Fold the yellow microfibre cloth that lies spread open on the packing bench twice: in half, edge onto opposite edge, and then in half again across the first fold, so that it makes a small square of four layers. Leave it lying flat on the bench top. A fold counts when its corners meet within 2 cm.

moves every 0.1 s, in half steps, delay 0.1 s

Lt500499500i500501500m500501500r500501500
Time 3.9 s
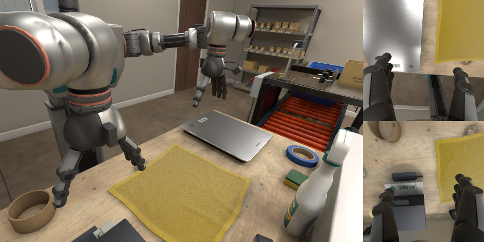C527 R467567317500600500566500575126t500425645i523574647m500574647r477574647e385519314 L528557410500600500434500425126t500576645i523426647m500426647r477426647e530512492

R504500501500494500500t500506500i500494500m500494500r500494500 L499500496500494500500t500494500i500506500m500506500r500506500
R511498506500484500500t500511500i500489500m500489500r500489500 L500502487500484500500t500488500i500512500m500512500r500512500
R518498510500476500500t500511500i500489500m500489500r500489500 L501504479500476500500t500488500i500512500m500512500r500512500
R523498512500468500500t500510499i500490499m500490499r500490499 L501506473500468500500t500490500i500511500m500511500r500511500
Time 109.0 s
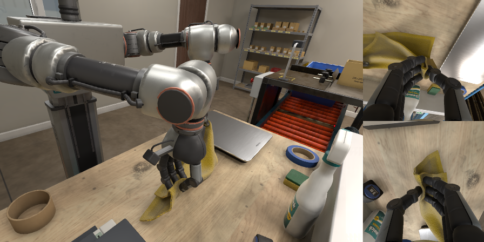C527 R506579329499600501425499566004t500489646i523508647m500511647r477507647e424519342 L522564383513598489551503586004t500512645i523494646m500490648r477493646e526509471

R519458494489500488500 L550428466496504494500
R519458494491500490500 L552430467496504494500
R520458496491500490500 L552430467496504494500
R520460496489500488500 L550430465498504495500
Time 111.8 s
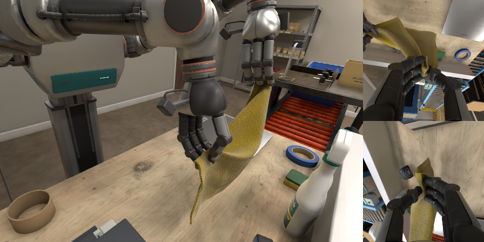C527 R517555326521596482428528564004t500489646i523508647m500510647r477507647e422505344 L550525363521596482559503581004t500512645i523494646m500490648r477493646e508495447

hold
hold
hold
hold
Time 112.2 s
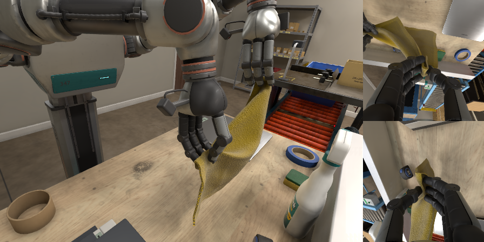C527 R517555326521596482428528564004t500489646i523508647m500510647r477507647e422505344 L550525363521596482559503581004t500512645i523494646m500490648r477493646e508495447

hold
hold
R494504506e494492494 L485506512
R487508513e487486487 L470514526
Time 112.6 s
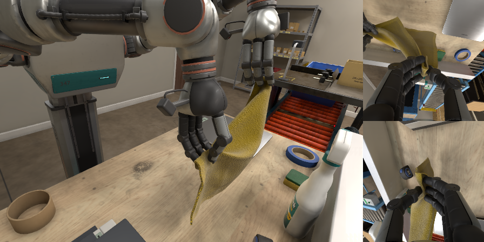C527 R517555326521596482428528564004t500489646i523508647m500510647r477507647e422505344 L550525363521596482559503581004t500512645i523494646m500490648r477493646e508495447

R478510520 L459520539
R474514527502500501500 L449528548
R472516526506500502500 L444536551500502500500
R472518526508498503500 L443544550
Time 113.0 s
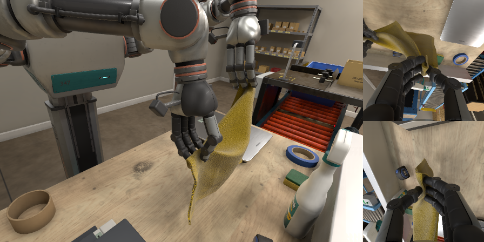C527 R513558330521596482428528564004t500489646i523508647m500510647r477507647e418502340 L541529371522596482558502581004t500512645i523494646m500490648r477493646e517495461

R470518526509498503500 L443550550501502503500
R470518526509500503500 L445554549501504503500
R471518528509500503500 L448558546e518516544
R471518528509498503500 L451564542501502503500e515516537
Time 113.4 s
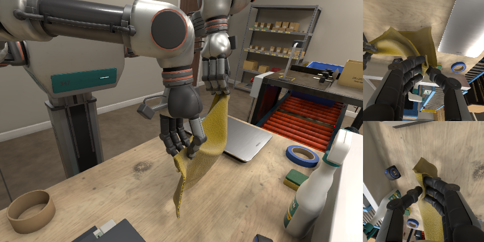C527 R506562336519597488427523565004t500489646i523508647m500510647r477507647e412502335 L529540382522596481560502580004t500512645i523494646m500490647r477493646e524499474

R469518527508498503500 L454568541501502503500
R470520526508500503500 L457568540502504501500
R474518527509500503500 L457568538
R473518529509500503500 L457568538502502501500
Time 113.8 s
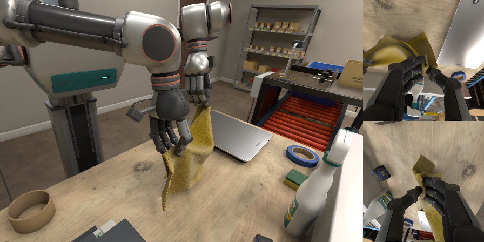C527 R500566342518598493427518566004t500489646i523508647m500511647r477507647e408503331 L519554391522596481562502579004t500512645i523494646m500490647r477493646e527503482

R472518531508500503500 L457568538
R472518531508498503500 L457568538502502501500
R474516531509498503500 L457568538502504501500
R473516529509500503500 L457568538
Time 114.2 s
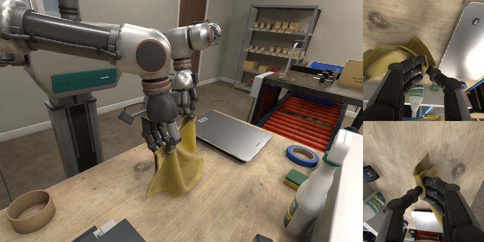C527 R494570349516599499426513566004t500489646i523508647m500511647r477507647e405504328 L509570399522596482563501578004t500512645i523494646m500490647r477493646e529509486

R473516529509500505500 L458568536e506524508
R472516531509498503500 L458568536502502501500e505524504
R473514529508498503500 L460564535500504500500e504528501
R476512528508500503500 L461562533e507556505
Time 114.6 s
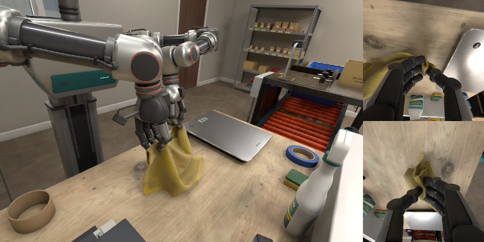C527 R488574356514599506425506566004t500489646i523508647m500511647r477507647e402506325 L500585408521596482564500577004t500512645i523494646m500490647r477493646e530515488

R478510526508500503500 L464556530502502501500e509606511
R480508523506500502500e491500495 L471552530502502501500e503626516
R483508518506500502500 L477544524e495602515
R487504514 L481532519e492568510
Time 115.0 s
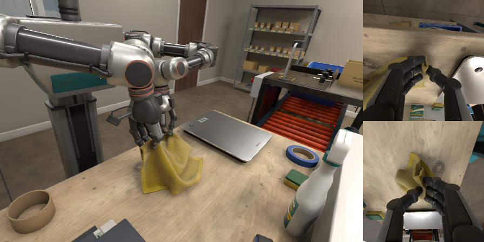C527 R483576362512599511425502566004t500489646i523508647m500511647r477507647e400507324 L492598415521596482566500575004t500512645i523494646m500490647r477493646e531534490

R490502509 L485520512e495538507
R497500503502498501500 Le497514501
hold
hold
